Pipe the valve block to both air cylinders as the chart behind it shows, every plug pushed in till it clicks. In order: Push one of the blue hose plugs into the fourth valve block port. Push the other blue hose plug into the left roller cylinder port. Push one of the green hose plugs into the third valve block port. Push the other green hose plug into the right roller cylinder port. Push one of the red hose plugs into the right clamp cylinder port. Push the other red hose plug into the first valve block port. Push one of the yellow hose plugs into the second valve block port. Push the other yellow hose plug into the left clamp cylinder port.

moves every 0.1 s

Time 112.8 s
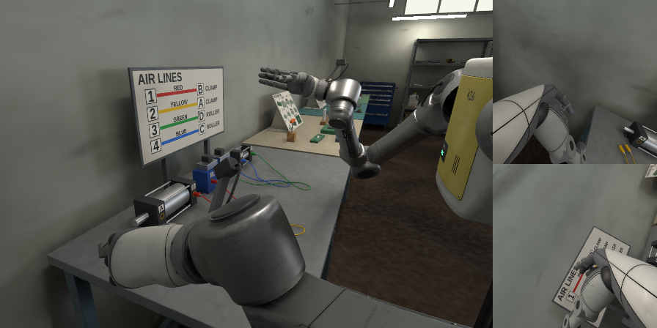C520 R518508469406483471472497596104t509490633i525612635m507613635r489613631e613587492 L463566335480561577597500525038t513487627i517412629m506453580r489457572e552514238

B502548500
B501544500
B501539501
B501533501
B501528500
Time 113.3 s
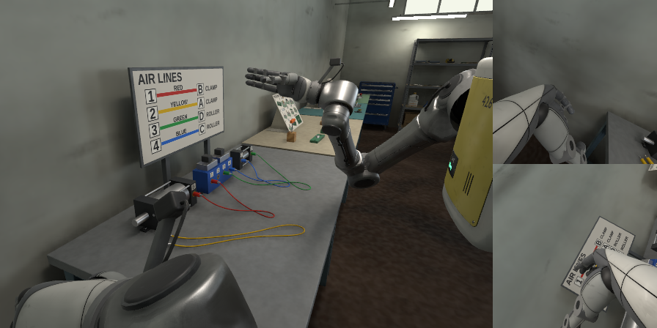C520 R508508448406483471471497596104t509490633i525612635m507613635r489613631e602587472 L453566315480561577597500525038t513487627i517412629m506453580r489457572e542514218

B501522500
B501516500
B500510500
hold
hold
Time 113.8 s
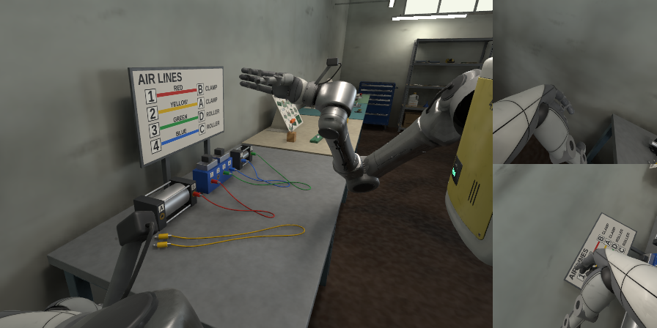C520 R505508441406483471471497596104t509490633i525612635m507613635r489613631e599587465 L449566308480561577597500525038t513487627i517412629m506453580r489457572e539514211

hold
hold
hold
hold
hold
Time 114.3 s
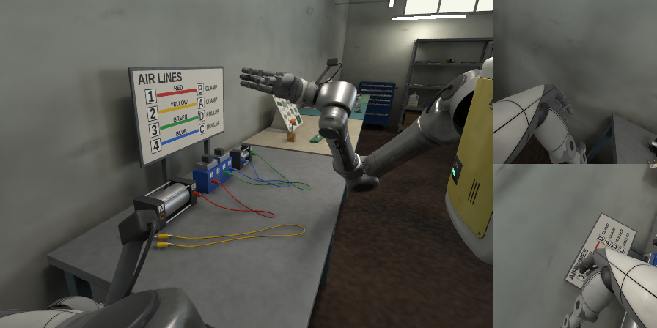C520 R505508441406483471471497596104t509490633i525612635m507613635r489613631e599587465 L450566308480561577597500525038t513487627i517412629m506453580r489457572e539514211

hold
hold
Ri499500500m500493500r500498500
Ri496500500m499472494r499479500
Ri493500500m499446474r499445485
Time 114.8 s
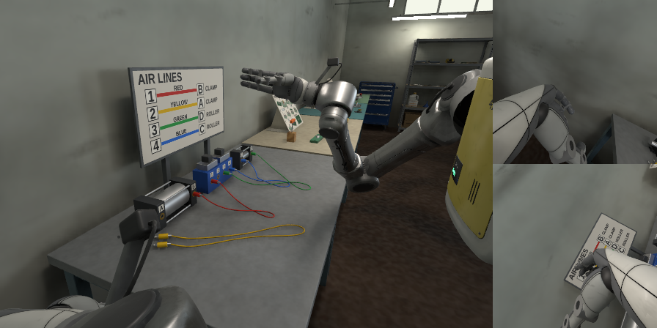C520 R505508442406483471471497596101t509490633i523612635m506602635r488607632e599587465 L450566308480561577597500525038t513487627i517412629m506453580r489457572e539514211

Ri493500499m500445451r500437458
Rr501456444
Rm501489473r502485457
hold
Rm500500495r501500494
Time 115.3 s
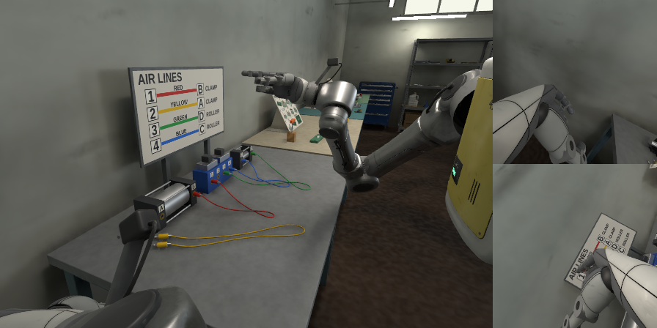C520 R505508442406483471471497596071t509490633i517608636m506547583r489544573e599587465 L450566308480561577597500525038t513487627i517412629m506453580r489457572e539514211

R500502499500500499500t501504501i500501500m500500497r500500498
R493517495501501495500t501507501i500498500
R486533490502502490500t502510501i500494500e499506493
R482540487503502488500t502510500i500491500e498505493
R481541487503502487500t502509500i500490500e496505492
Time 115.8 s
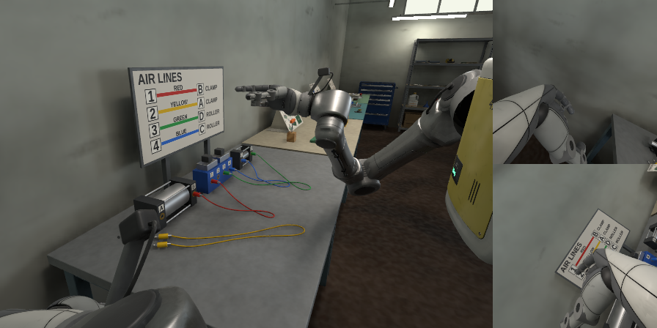C520 R499520438404495473473498596058t510501634i517601636m506547580r489544571e598589463 L450566308480561576597500525038t513487627i517412629m506453580r489457572e539514211

R482541487503501487500t502509497i500490496e495505490
R482541487503501486500t502510494i499490493e493504490
R481541488503502487500t502510491i499491491e491503490
R481541487502502487500t503510490i500491491e489503489
R481541487502502487500t502510494i501491495e489503488
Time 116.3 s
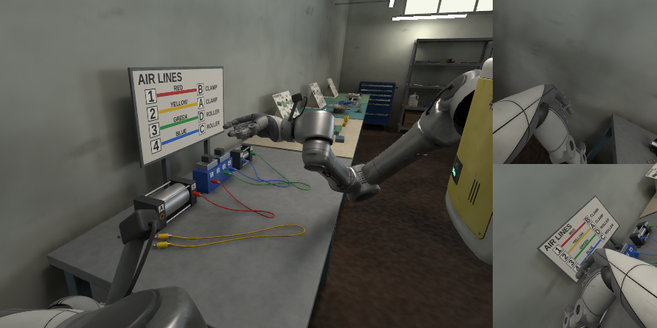C520 R488544431405519477476499597033t514517625i516584626m506547580r489544571e595592457 L450566308480561576597500525038t513487627i517412629m506453580r489457572e539514211

R481541487503502487500t502509497i501490497e488502487
R481541487503502486500i501490499e487501487
R481541487502501486500t501504500i501495500e485501486
R481541487503501487500t501503500i501495500e485501485
R481541487503502487500t500504500i500497500e484500484
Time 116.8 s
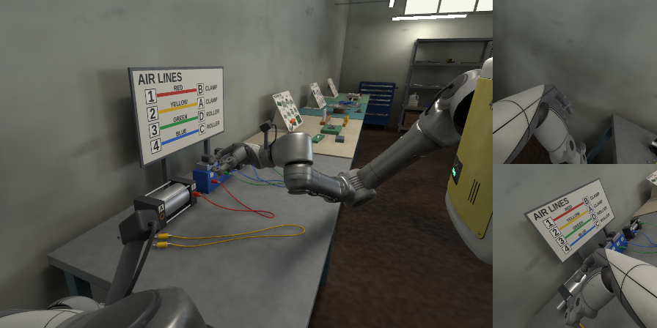C520 R477568424412543481479500598018t516526622i518573624m506547580r489544571e588593449 L450566308480561576597500525038t513487627i517412629m506453580r489457572e539514211

R481540487503502487500t501504500e482498483
R481540487502502487500t500502499i500497499e481498482
R481541487502502487500t500507498i501491497m500500498r500500498e481498481
R482538488503502488500t500501500i500499500m500500501r500499500e481496481
R490523493502501492500t500506499i500496499m500500499r500500499
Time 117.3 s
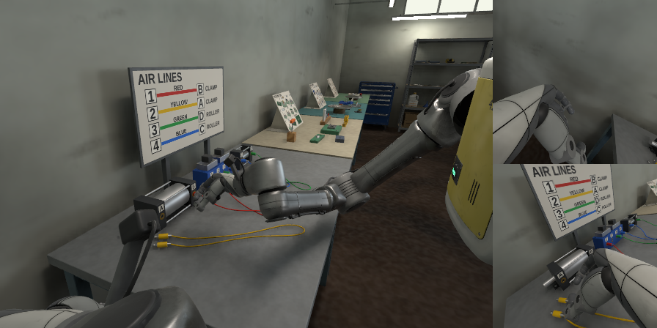C520 R466591417424563487483500599008t517533621i519566622m506547579r489543570e579592440 L450566308480561576597500525038t513487627i517412629m506453580r489457572e539514211

Rt499498501i499504501m500500502r500500501
R502499501m500500501
hold
hold
hold
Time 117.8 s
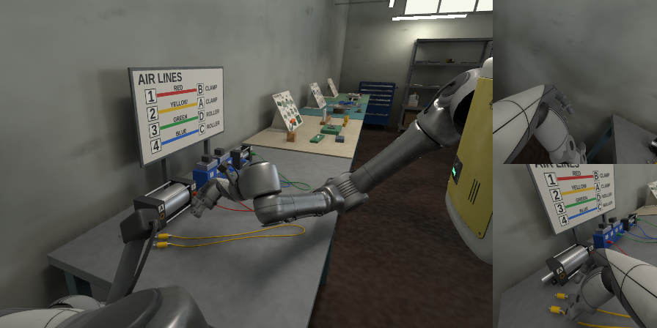C520 R465594417426566488484500599011t516531622i518570623m507547580r489543571e578592439 L450566308480561576597500525038t513487627i517412629m506453580r489457572e539514211

hold
R502498500
hold
hold
hold
R488515498501500494500
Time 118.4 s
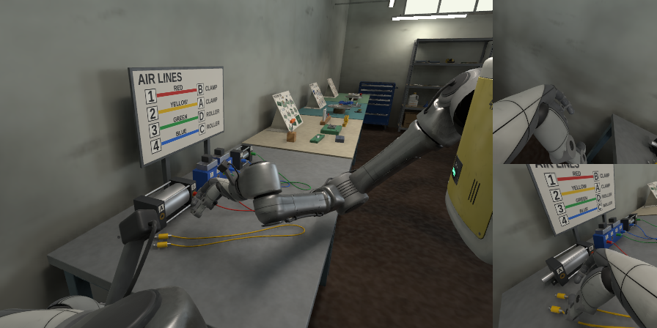C520 R465593417426566488484500599011t516531622i518570623m507547580r489543571e578592439 L450566308480561577597500525038t513487627i517412629m506453580r489457572e539514211

R474530496502499488500
R468537495503499486500e470484482
R472534496503499487500e471483483
R484520498501499492500
R496505500500500497500
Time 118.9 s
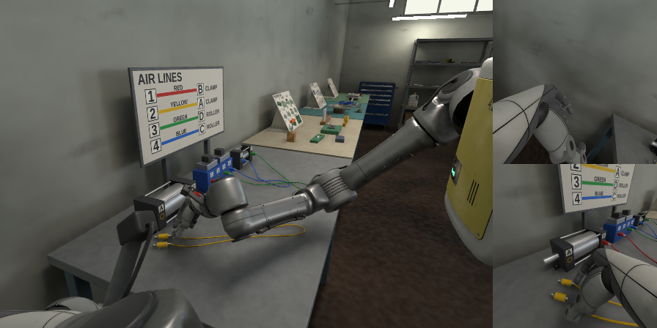C520 R452610415441580489482500598011t516531622i518570623m507547580r489543571e565586431 L449567308480561576597500525038t513487627i517412629m506453580r489457572e539514211

hold
hold
R495505499
R489511497
R487513496
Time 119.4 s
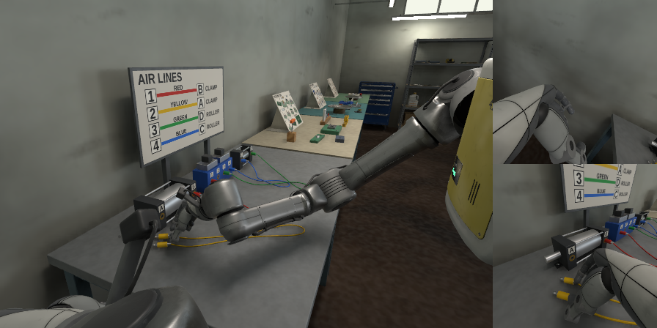C520 R449613414441580489483500598011t516531622i518570623m507547580r489543571e564585429 L450566308480561576597500525038t513487627i517412629m506453580r489457572e539514211

R487512495500499500500
R490510497
R494510499
R498509499
R500508499
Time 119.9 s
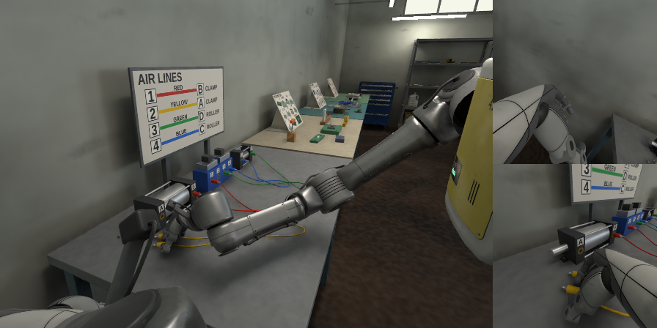C520 R444619412442580489482500598011t516531622i518570623m507547580r489543571e561583425 L450566308480561576597500525038t513487627i517412629m506453580r489457572e539514211

R501506499
R501505500
R501503500i500501501
hold
Rt500500501
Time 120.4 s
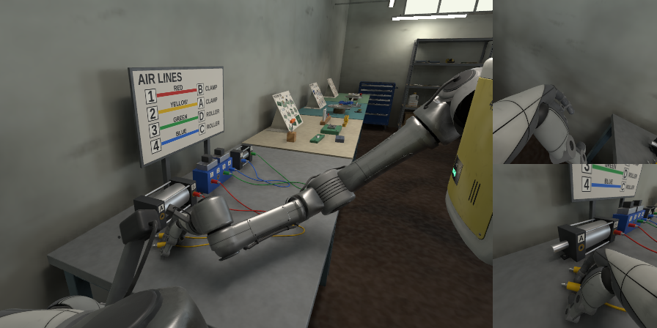C520 R444621412441580489482500598011t517531622i518570623m507547580r489543571e561583424 L450566308480561577597500525038t513487627i517412629m506453580r489457572e539514211

hold
Rt500501501i500499501
Rt500504500i500495500
R501501502
Rt500504500i500495500
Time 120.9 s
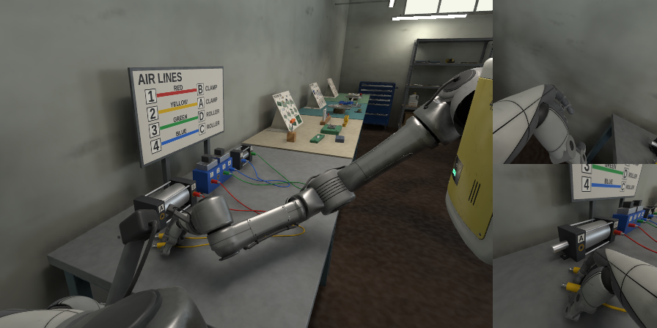C520 R444621412441580489482500598006t517534622i518567623m507547580r489543571e561583424 L450566308480561577597500525038t513487627i517412629m506453580r489457572e539514211

R501501502t500504500i500496500
R501500502i500496501
R501501502t500500501i500499500
Rt501511497i502489495m500500498r500500499
R501501501t502522491i504479488m500500496r500500497
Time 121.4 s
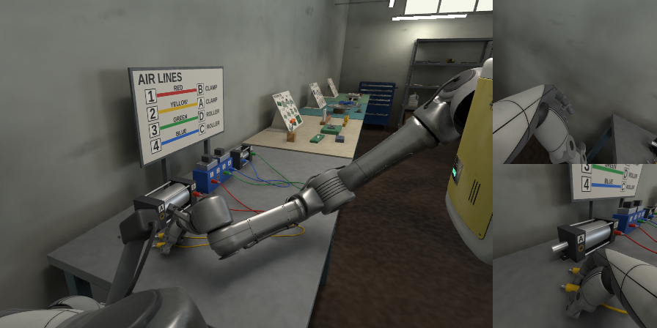C520 R444621413441580489482500598002t517536622i519563623m507547580r489543571e561583424 L450566308480561577597500525038t513487627i517412629m506453580r489457572e539514211

R501500501t503529486i506473482
R501499501t503528487m500500497r500500497
R501495501t503528487m500500497r500500497
R502490502t502523490i504478487m500500497r500500497
R507484506500502501500t502518493i503483491m500500497r500500497e500497509
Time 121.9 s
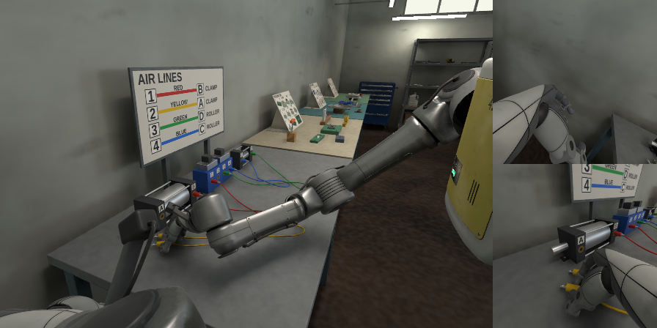C520 R444619413442580489482500598000t518538622i519562623m507547574r489543566e561583424 L450566308480561577597500525038t513487627i517412629m506453580r489457572e539514211

R514479512500503501500t501513496i502488494m500500497r500501497e504500514
R522478520500504501500t501514495i502486493m500500497r500501497e511506517
R529481526500506501500t502517493i502483491m500500497r500501497e517510520
R534483531500507501500t502520491i503481489m500501497e522511522
R537485534500507502500t502523490i503478487r500501498e525512523
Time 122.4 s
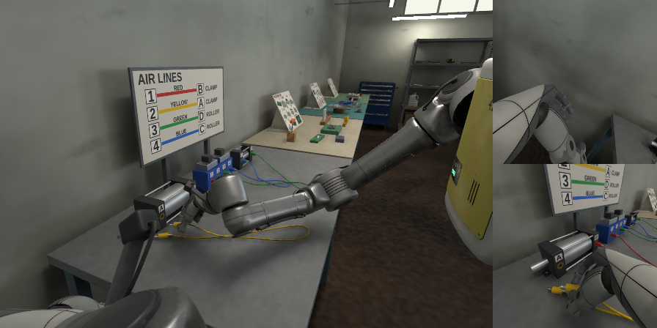C520 R456609424439579494491500600000t518538622i522562623m507547569r489545561e569587435 L450566308480561577597500525038t513487627i517412629m506453580r489457572e539514211

R538486535500507502500t503525488i503476484m500501499e527511523
R539486535500508502500t503528486i504474482m500501499r500502499e528510522
R539485536500508503500t503528486e527509520
R539486536500508502500t504528487e527508519
R538487536500508502500t504528487e527506519
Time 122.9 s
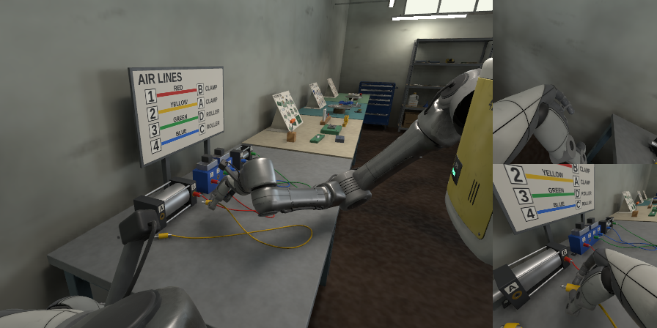C520 R476602442435576502504501600001t518538622i519562623m507549568r489547560e585593447 L450566308480561577597500525038t513487627i517412629m506453580r489457572e539514211

R536487538500508502500t503528487e526504518
R528493543498508501500t503528487e523501518
R519500548496508500500t503528487e517498517
R511505552495508499500t503526488i505476485e512496516
R506508553494508498500t502520491i504481489m500501499r500500499e507494514
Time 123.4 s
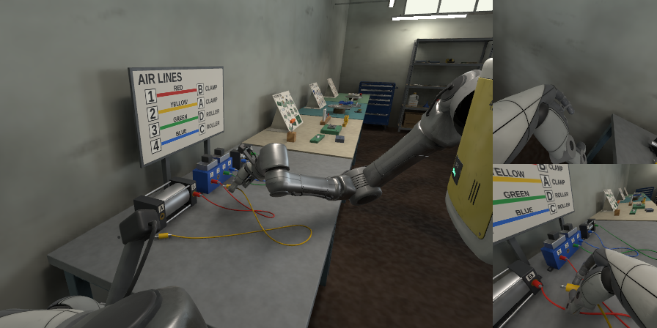C520 R489600466435576507518506598001t518538622i519562623m507549568r489547560e597593456 L450566308480561577597500525038t513487627i517412629m506453580r489457572e539514211

R504509552494508498500t502515494i503486492e503492513
R504509552494508498500t502517493i503484491e502491513
R504509552494508499500t502520492i503481489e500490513
R503509552494508499500t503523490i502478487m500499501r500500501e498489513
R501509551494508498500t503525488i501476484
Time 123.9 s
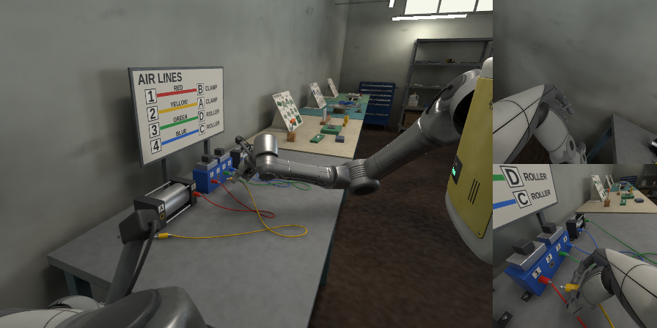C520 R491606494438578507532517593001t518538622i522562623m507549567r489547559e598588463 L450566308480561576597500525038t513487627i517412629m506453580r489457572e539514211

R497510545495507499500t504528486i503474482
R488510532497506500500t504528486
R482510518499505500500t504528486
R487505507t504528486i505474483
R496501501t504528486
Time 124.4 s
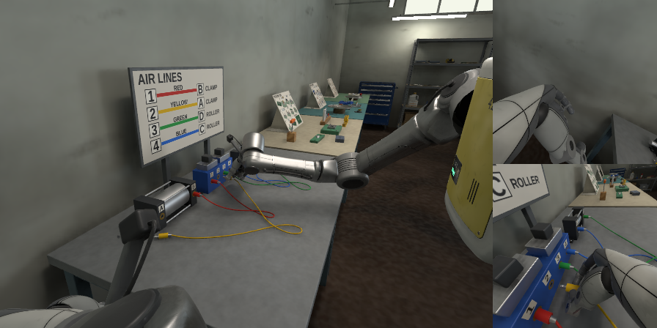C520 R485611509440580508541522589001t518539622i519562623m507549568r489547560e590584464 L449566308480561576597500525038t513487627i517412629m506453580r489457572e539514211

R501499500501500500500t504526488i505476485
Rt503520491i504481489m500501499r500500499
Rt502515494i502486492m500501498r499501498
Rt502512495i502488494m500500499r500500499
R500500499
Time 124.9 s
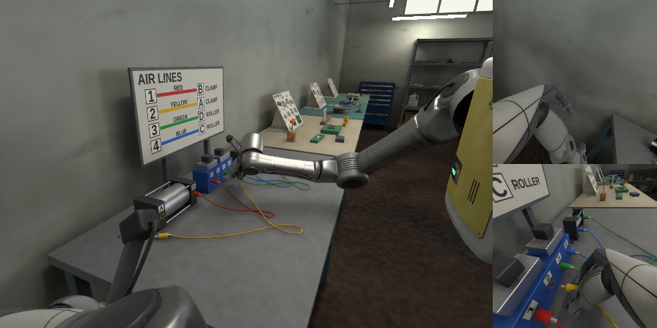C520 R485611509440580509541521589002t518538622i519562623m507549566r489547559e590584464 L450566308480561576597500525038t513487627i517412629m506453580r489457572e539514211

Rt502513495m500500501r500500501
hold
hold
R496501503500502500500
R491502505500504500500
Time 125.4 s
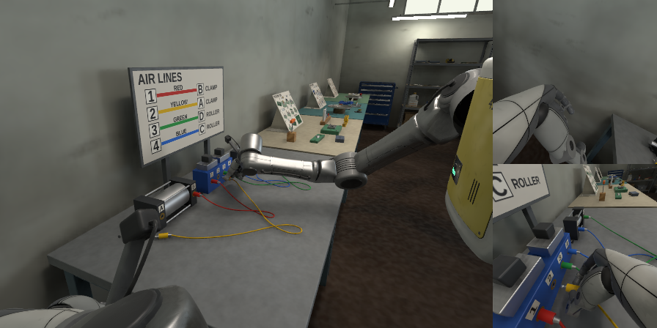C520 R483612509441580510543521588002t518538622i519562623m507549567r489547560e588583464 L450566308480561576597500525038t513487627i517412629m506453580r489457572e539514211

R490501505t502515495i503486493
R493499504t502514495i503487493
R496498503t501513495i502487494
R498498502t501513495
R498499501t501513495
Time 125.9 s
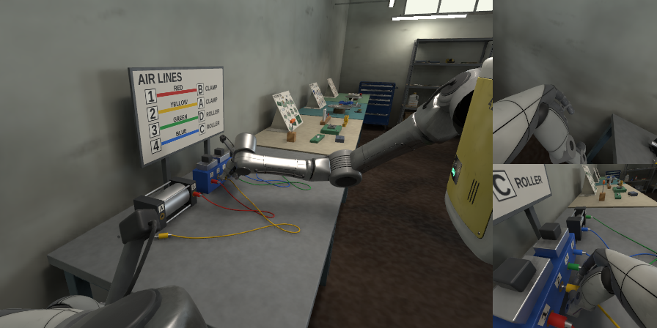C520 R480612511441580511544521587002t518538622i519562623m507549567r489547560e583581463 L450566308480561577597500525038t513487627i517412629m506453580r489457572e539514211

R498500501t501513495
R498499502t501513495
R497499502t501516494i503485492m500499501e496495502
R497500502t502519493i504482490
R496500503t502522491i504479488
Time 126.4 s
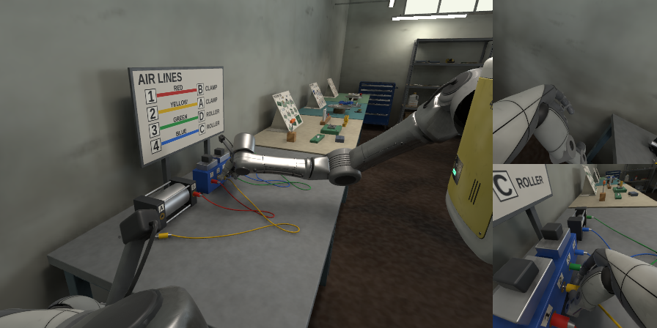C520 R479612512441580511544521587001t518538622i519562623m507548568r489547560e582580463 L450566308480561577597500525038t513487627i517412629m506453580r489457572e539514211

R496500502t502524489i505477486
R497499502t503527488i506475484
R497499502t503528487i505474483
Rt503528487
Rt503528487
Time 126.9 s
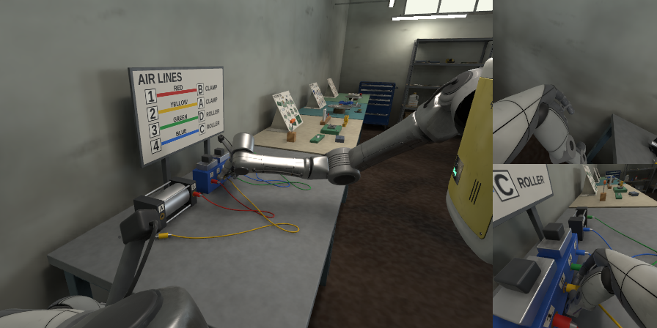C520 R478612512441580511544521587001t518538622i519562623m507548568r489547560e582579463 L450566308480561577597500525038t513487627i517412629m506453580r489457572e539514211

Rt503528487
Rt502522491i504480488
R500500501t500508498i501493497
R502500501t500499500i500500501
R502500500i500501500
R502499500
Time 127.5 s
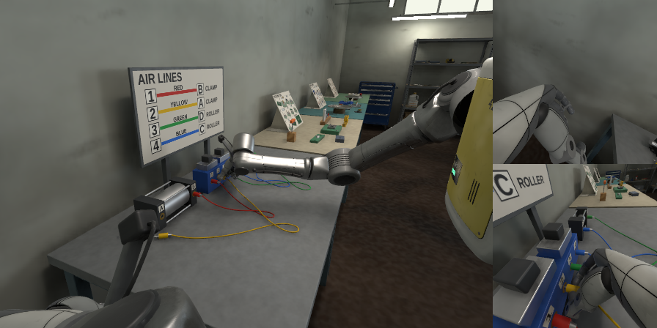C520 R478612512441580511544521587004t517536622i519563624m507548568r489547560e582580463 L450566308480561576597500525038t513487627i517412629m506453580r489457572e539514211

R505500498t500500499i500501499
R509500497t500499500i500501500
R512500496i500501500
R512500495t500499500
R508499497m500500501
